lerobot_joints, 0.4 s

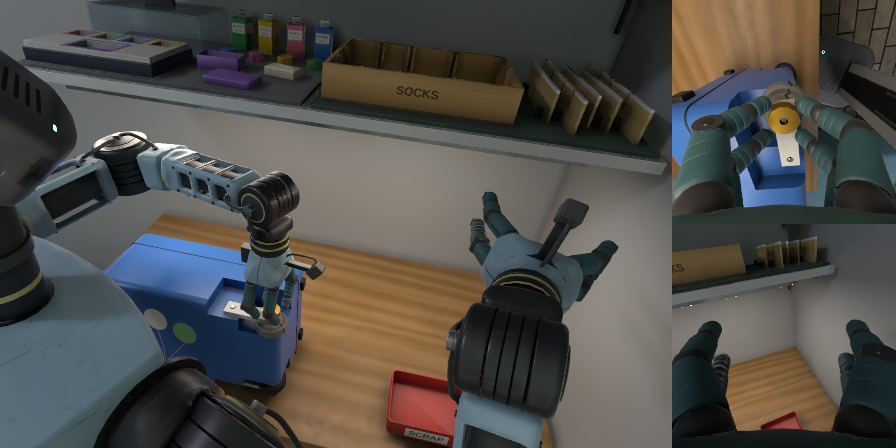R joints 22 43 46 140 -118 89 -73, 425 -396 512, 99 5 -10, 4 -99 -11, 112, tips 19 -66 131, 19 66 131, -19 66 131, -19 -66 131. L joints 94 10 -84 101 -85 96 -75, 367 -49 237, 1 0 -100, -97 -23 -1, 22, tips 19 19 131, 19 -19 131, -19 -19 131, -19 20 131. Torso joints 692. Base. Camera -38 -393 774, 72 41 -56, 53 -84 8
{"right_j1.pos": 21.6, "right_j2.pos": 43.4, "right_j3.pos": 45.5, "right_j4.pos": 139.5, "right_j5.pos": -118.2, "right_j6.pos": 89.4, "right_j7.pos": -73.4, "right_grip.pos": 100, "right_thumb_x.pos": 18.6, "right_thumb_y.pos": -65.9, "right_thumb_z.pos": 131.2, "right_index_x.pos": 18.6, "right_index_y.pos": 65.7, "right_index_z.pos": 131.2, "right_middle_x.pos": -18.6, "right_middle_y.pos": 65.7, "right_middle_z.pos": 131.2, "right_ring_x.pos": -18.6, "right_ring_y.pos": -65.7, "right_ring_z.pos": 131.2, "left_j1.pos": 94.1, "left_j2.pos": 9.7, "left_j3.pos": -83.7, "left_j4.pos": 100.9, "left_j5.pos": -85.1, "left_j6.pos": 96.1, "left_j7.pos": -75.2, "left_grip.pos": 20, "left_thumb_x.pos": 18.8, "left_thumb_y.pos": 19.0, "left_thumb_z.pos": 130.7, "left_index_x.pos": 18.6, "left_index_y.pos": -19.5, "left_index_z.pos": 130.9, "left_middle_x.pos": -18.6, "left_middle_y.pos": -19.1, "left_middle_z.pos": 130.7, "left_ring_x.pos": -18.6, "left_ring_y.pos": 19.6, "left_ring_z.pos": 131.0, "t1.pos": 692.3, "forward.pos": 0.0, "left.pos": 0.0, "turn_left.pos": 0.0}

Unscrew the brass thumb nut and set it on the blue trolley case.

{"right_j1.pos": 21.6, "right_j2.pos": 43.4, "right_j3.pos": 45.5, "right_j4.pos": 139.5, "right_j5.pos": -118.2, "right_j6.pos": 89.4, "right_j7.pos": -73.4, "right_grip.pos": 100, "right_thumb_x.pos": 18.6, "right_thumb_y.pos": -65.8, "right_thumb_z.pos": 131.2, "right_index_x.pos": 18.6, "right_index_y.pos": 65.7, "right_index_z.pos": 131.2, "right_middle_x.pos": -18.6, "right_middle_y.pos": 65.7, "right_middle_z.pos": 131.2, "right_ring_x.pos": -18.6, "right_ring_y.pos": -65.7, "right_ring_z.pos": 131.2, "left_j1.pos": 92.6, "left_j2.pos": 9.8, "left_j3.pos": -82.4, "left_j4.pos": 101.1, "left_j5.pos": -86.2, "left_j6.pos": 97.1, "left_j7.pos": -135.4, "left_grip.pos": 20, "left_thumb_x.pos": 18.8, "left_thumb_y.pos": 18.8, "left_thumb_z.pos": 130.7, "left_index_x.pos": 18.6, "left_index_y.pos": -20.1, "left_index_z.pos": 131.3, "left_middle_x.pos": -18.6, "left_middle_y.pos": -19.5, "left_middle_z.pos": 130.9, "left_ring_x.pos": -18.6, "left_ring_y.pos": 20.2, "left_ring_z.pos": 131.4, "t1.pos": 692.3, "forward.pos": 0.1, "left.pos": 0.0, "turn_left.pos": 0.0}
